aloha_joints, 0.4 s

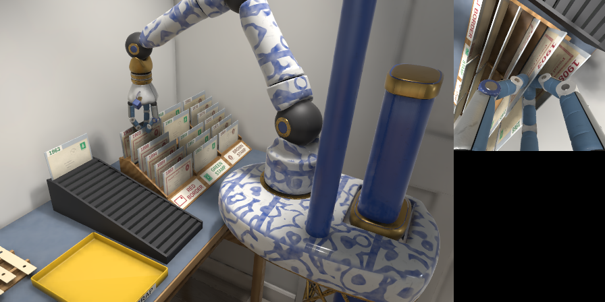R joints 23 32 32 98 -22 56 17, 538 5 204, 1 -2 -100, 100 1 1, 0, tips 0 -9 146, 6 4 145, -6 4 146. Torso joints 580. Base. Camera -192 815 704, 42 -77 -47, -87 -49 3
[0.402, 0.560, 0.567, 1.708, -0.376, 0.970, 0.299, 0.00, 0.000, -0.009, 0.146, 0.006, 0.004, 0.145, -0.006, 0.004, 0.146, 0.580, 0.000, 0.000, 0.000]

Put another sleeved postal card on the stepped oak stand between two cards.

[0.441, 0.506, 0.556, 1.870, -0.400, 0.705, 0.317, 0.00, 0.000, -0.001, 0.142, -0.002, -0.004, 0.139, 0.000, -0.002, 0.142, 0.580, 0.000, 0.000, 0.000]
